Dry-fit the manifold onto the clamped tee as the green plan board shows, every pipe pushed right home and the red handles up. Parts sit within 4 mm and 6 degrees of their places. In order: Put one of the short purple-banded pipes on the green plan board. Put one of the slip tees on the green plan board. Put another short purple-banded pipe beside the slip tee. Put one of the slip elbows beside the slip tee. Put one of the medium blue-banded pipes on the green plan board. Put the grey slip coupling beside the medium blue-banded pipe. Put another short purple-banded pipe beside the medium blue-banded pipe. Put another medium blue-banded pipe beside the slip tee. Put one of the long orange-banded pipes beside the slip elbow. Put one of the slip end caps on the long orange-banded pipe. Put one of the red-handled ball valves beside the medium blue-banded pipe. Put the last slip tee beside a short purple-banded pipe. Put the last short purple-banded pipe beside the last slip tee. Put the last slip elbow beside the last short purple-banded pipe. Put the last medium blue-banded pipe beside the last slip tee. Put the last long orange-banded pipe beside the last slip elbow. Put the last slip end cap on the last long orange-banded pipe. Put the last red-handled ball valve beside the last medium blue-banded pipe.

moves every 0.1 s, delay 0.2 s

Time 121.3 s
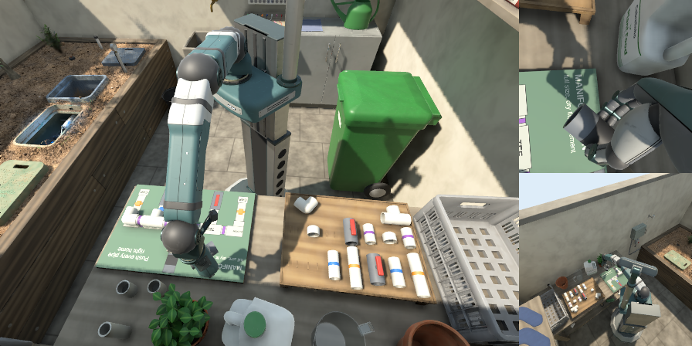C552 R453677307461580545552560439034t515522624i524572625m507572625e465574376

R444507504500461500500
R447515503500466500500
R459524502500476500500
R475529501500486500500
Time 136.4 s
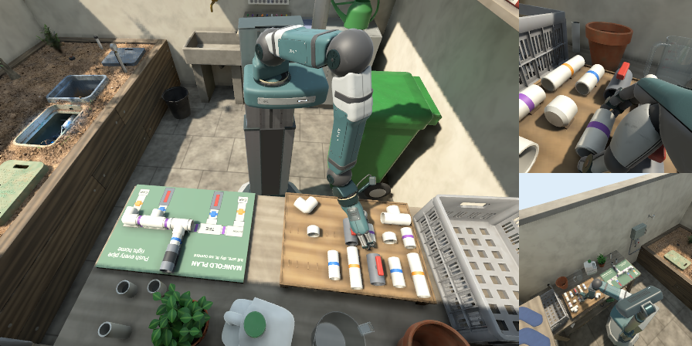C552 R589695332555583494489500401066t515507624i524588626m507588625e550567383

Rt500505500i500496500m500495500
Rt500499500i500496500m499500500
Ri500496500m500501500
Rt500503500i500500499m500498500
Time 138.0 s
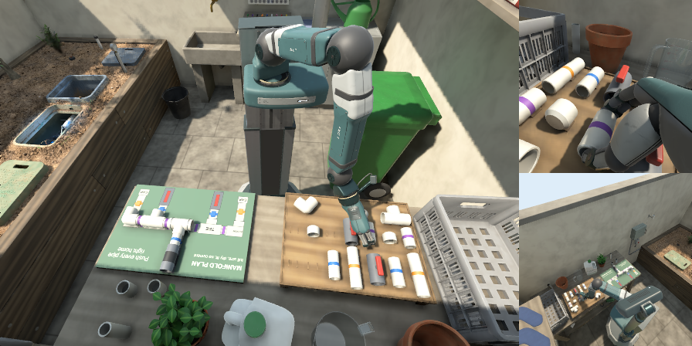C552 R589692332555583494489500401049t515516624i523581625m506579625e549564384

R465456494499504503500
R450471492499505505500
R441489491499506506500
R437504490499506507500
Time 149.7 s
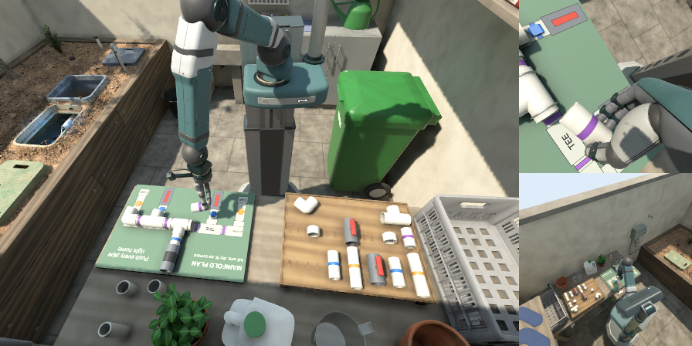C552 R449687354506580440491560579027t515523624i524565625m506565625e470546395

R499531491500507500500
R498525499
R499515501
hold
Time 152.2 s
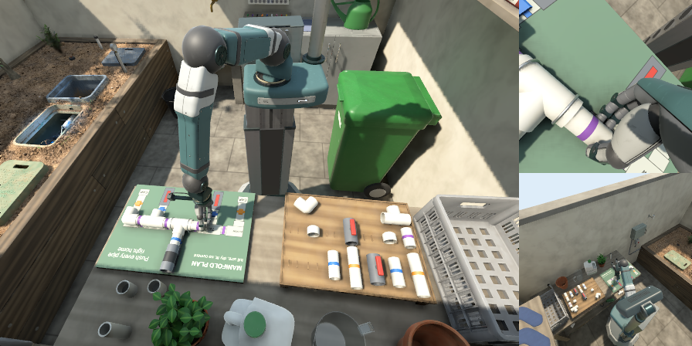C552 R445704345494580441509560580027t514523624i524565625m506565625e469564385

hold
R499500500
hold
R500500500
R500500500
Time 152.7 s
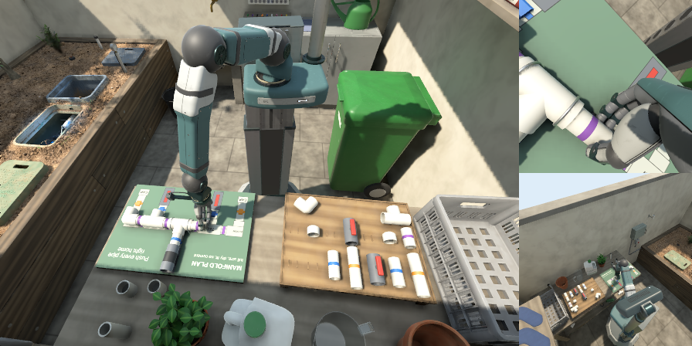C552 R444704345494580440508560580027t514523624i524565625m506565625e468564385

R497500500
R493500501500501500500
R491500501
R491500501
R494500501
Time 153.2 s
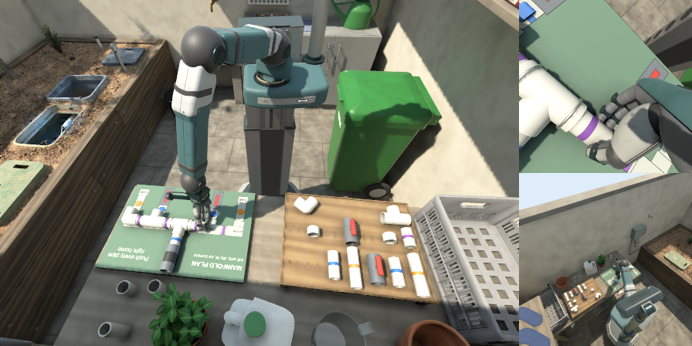C552 R442704346493580440509560580027t514523624i524565625m506565625e467565386

R496500501
hold
hold
R499500500t504525493i499488496m500487495
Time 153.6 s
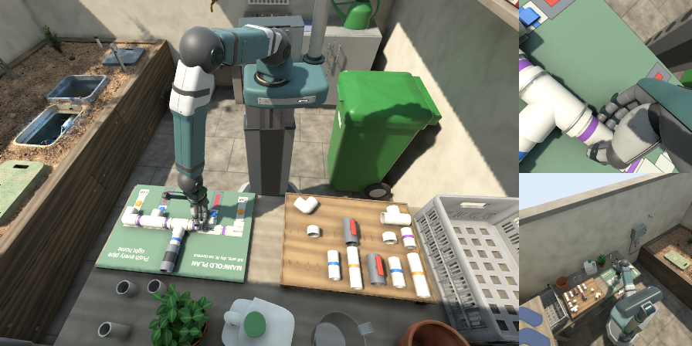C552 R441704346493580441509560580027t513523624i523565625m506565625e466565386

Rt501509499i500496499m500496499
R500499500t500499500i500501500m500501500
Rt500497500i500503500m500503500
R499498500t500496499i500505500m500505500
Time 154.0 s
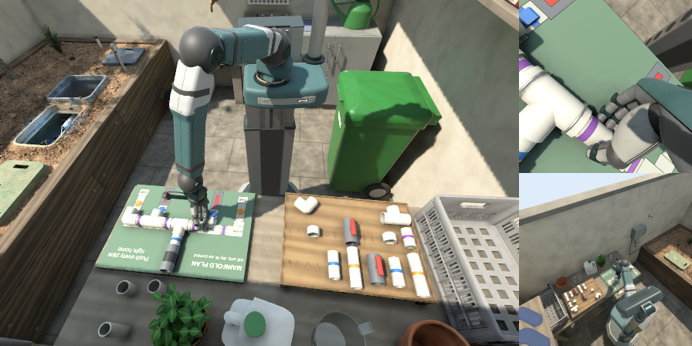C552 R441704346493580441509560580028t513522625i524565625m506566626e466565386

R500497501t501495500i500509500m500509500
R501494504t502498500i500507500
R501491506t502500500i500504500m500504499
R503487506t501502500
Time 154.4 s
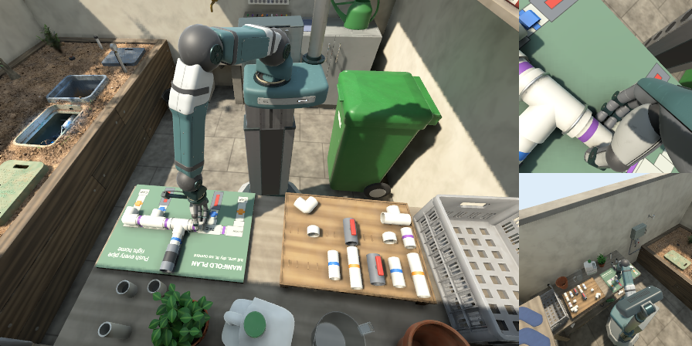C552 R440703346493580441509560580040t513517624i524572625m506573626e466564387

R505484505
R508482503
R510483502m501500500
R507490501
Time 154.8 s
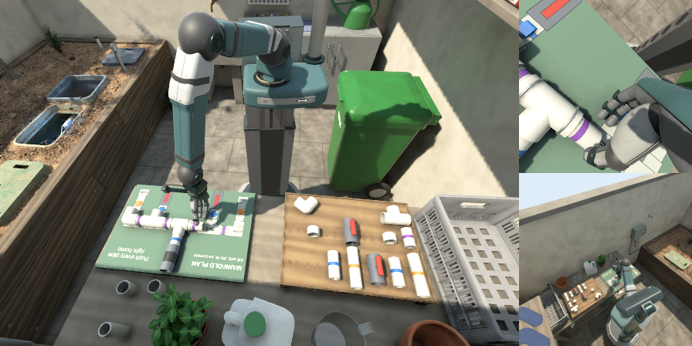C552 R442697349493580440509560579041t515519624i524574625m506575625e467559388

R503496500
hold
hold
R510499497500498500500
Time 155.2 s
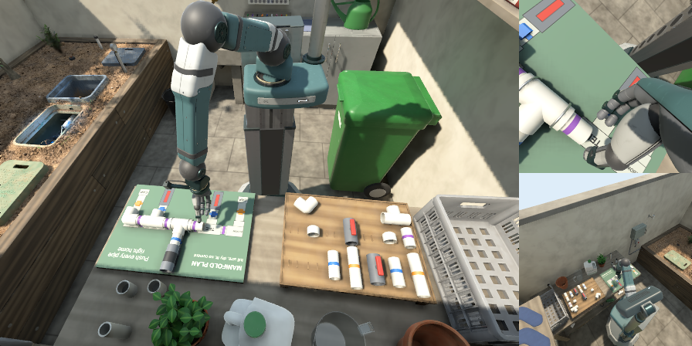C552 R444693349493580440509560580041t515519624i524574625m507575625e470555390

R522497493500495500500t501505500i500498500m500498500
R536494488500490500500t500502500
R547492485500485500500t501506499i500497500m500498500
R555491483500479500500t500499500i500499500
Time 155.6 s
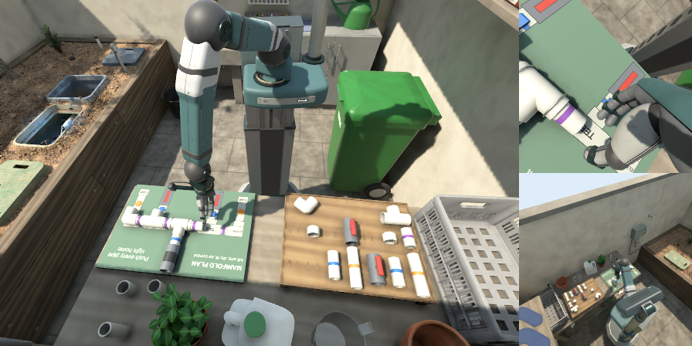C552 R450692347496580440505560580038t515521624i524574625m507574625e472554389

R560491480499475500500t500499500
R562491480500472500500
R561490479500469500500
R561490479500468500500
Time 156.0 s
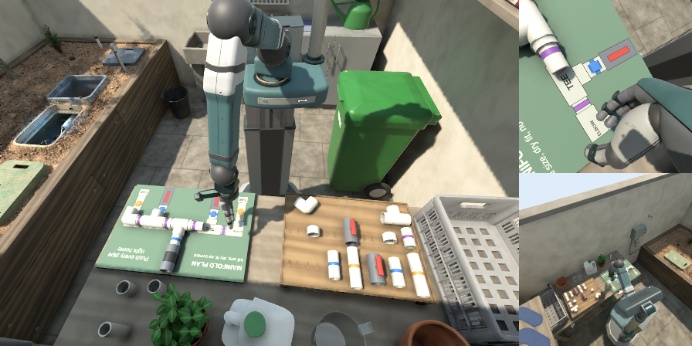C552 R475689340515580442480560577035t515522624i524572625m507573625e486550385

R561490478500467500500
R562490478500467500500
R562490478500467500500
R562490478500468500500
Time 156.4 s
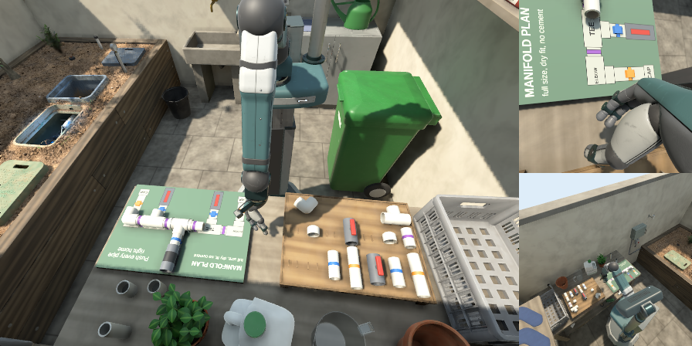C552 R501685331539580455448560560036t515521624i524572625m507573625e501548383

R562490477500470500500
R562491478499473500500
R560491479499476500500
R551492482500481500500
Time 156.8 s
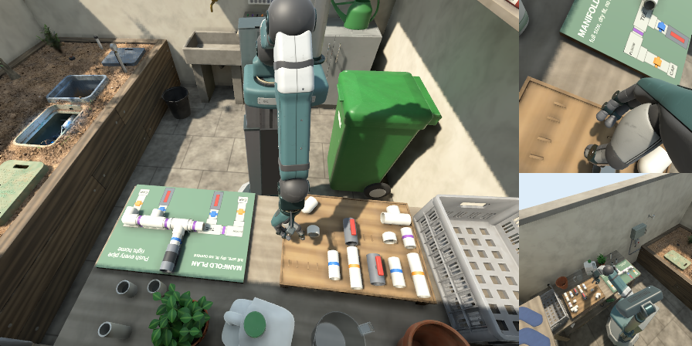C552 R529681323555580477427560532036t515521624i524572625m507573625e515549381

R543493485500486500500
R531495489499491500500
R521497493499495500500
R510498497500498500500
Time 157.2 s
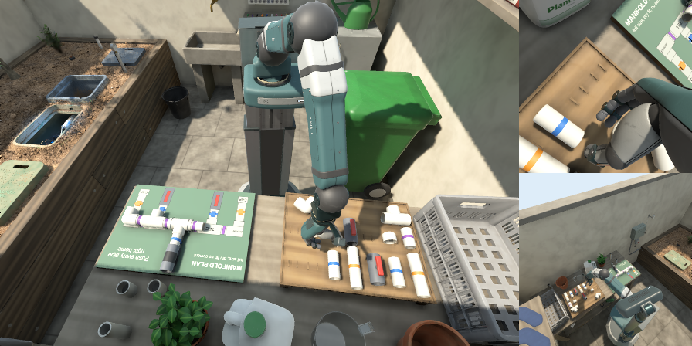C552 R550677316559580491421560512036t515521624i524572625m507573625e526553381

R503499499
hold
hold
R500514496
R500527492
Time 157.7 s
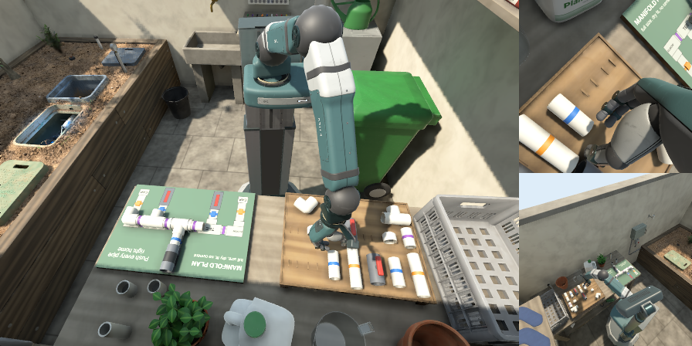C552 R553677315560580493421560510036t515521624i524572625m507573625e529555380

R500531491
R500526493
R501521498
R502516500
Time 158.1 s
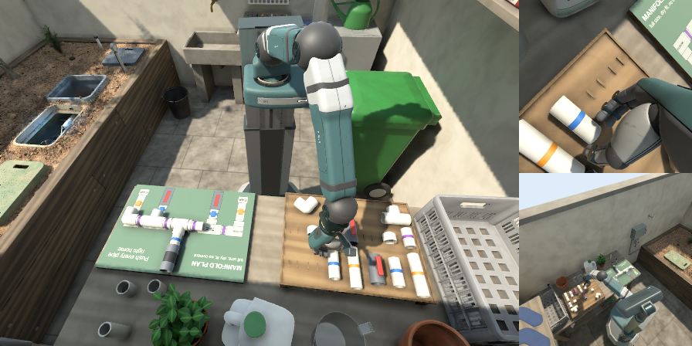C552 R554685313560580493421560510036t515521624i524572625m507573625e530562377

R504510499499501500500
R505505499499503500500
R505503500500506500500
R505501500500507500500
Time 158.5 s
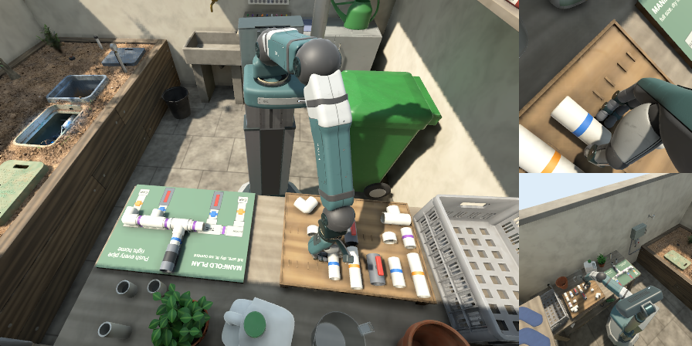C552 R555692312560580493421560510036t515521624i524572625m507573625e531568375

R504501499500505500500
R502502499500503500500
hold
Rm500501501
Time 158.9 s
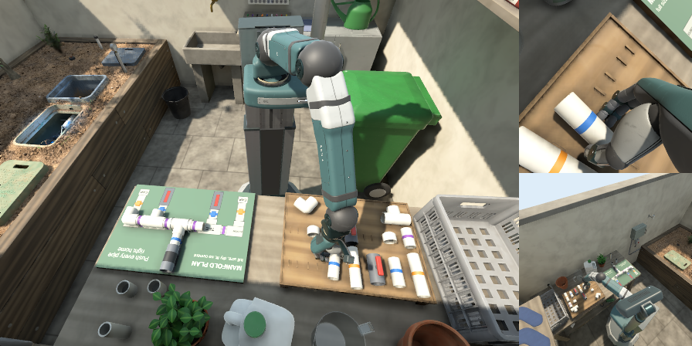C552 R556693312559580488422560516036t515521624i524572625m507572625e532569375

Ri500501500
hold
Rm499501501
hold
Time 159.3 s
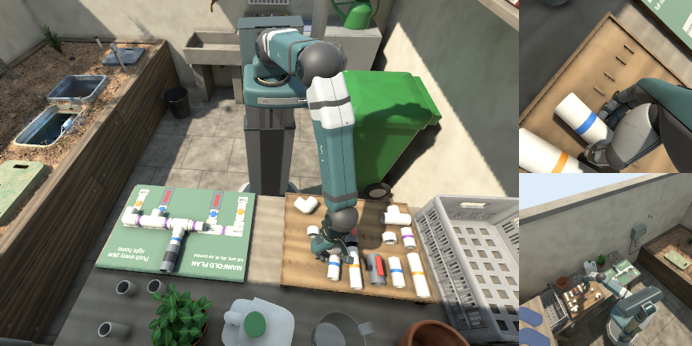C552 R556693311559580487422560517036t515521624i524572625m507572625e532570375

hold
Rt500504500i500496500m500495500
Ri500495500
Rt500504500m500494500
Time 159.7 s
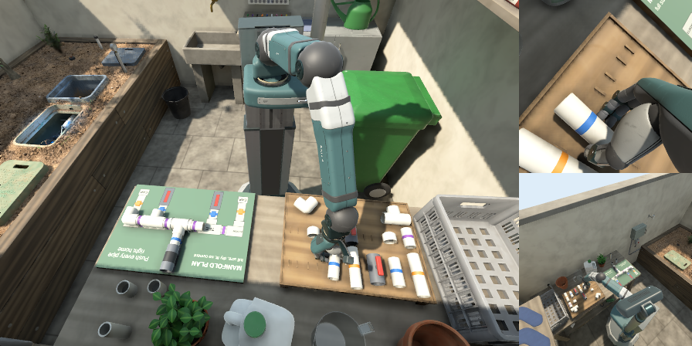C552 R556693311559580487422560517036t515521624i524573625m506572626e532570375

Rt500499500i501500500m500494500
Rt500506499i500498500m500497499
Rt501514497i499494499m500495497
Rt502522494i498491497m500493496
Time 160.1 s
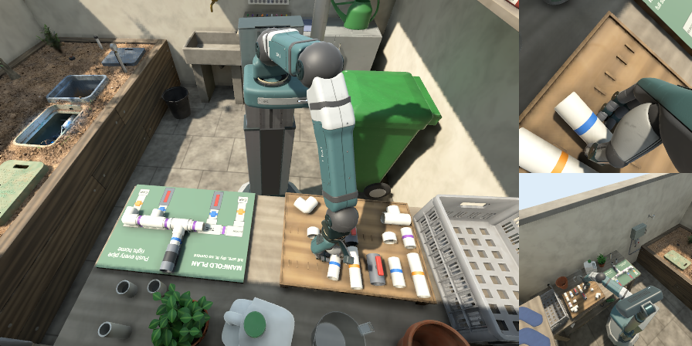C552 R556694311559580487422560517030t515523624i524569625m506567626e532570375

R500499500t502520494m500492496
R500499500t502520495i499490498m499490497
R500498500t501519495i499490498
R500497500
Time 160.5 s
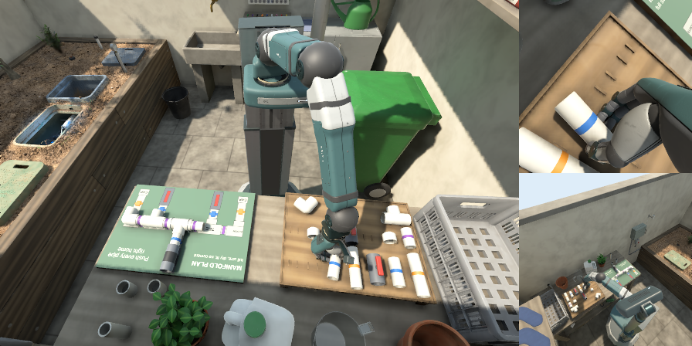C552 R557694311559580487422560517027t515526624i523569625m507567625e532570375

hold
hold
hold
R498490501
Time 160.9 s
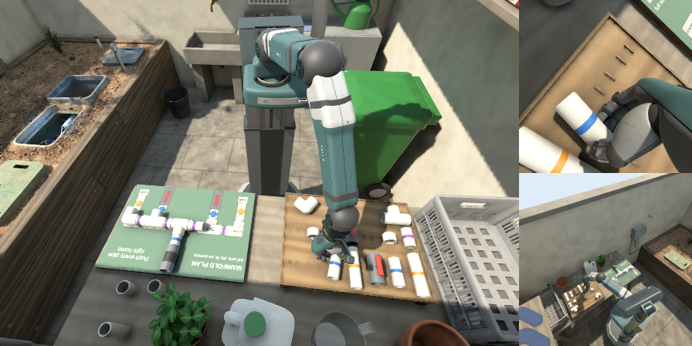C552 R557693311559580487422560517027t515526624i523569625m506567626e532569375

R493480503
R479476509
R464479516500499500500
R451486521
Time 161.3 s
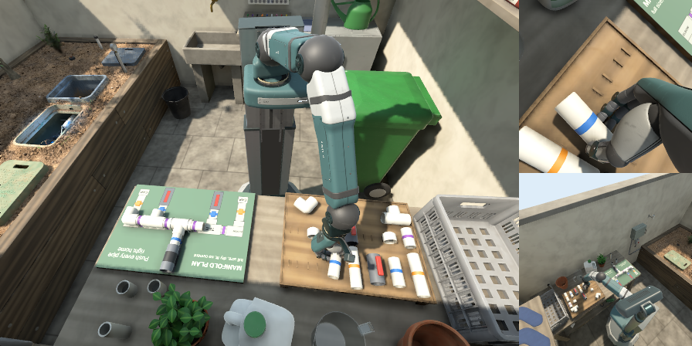C552 R556689312559580487422560517027t515526624i523569625m506567626e531565376

R443492525500498500500
R440496527
R440498527501498500500
R440499526501498500500
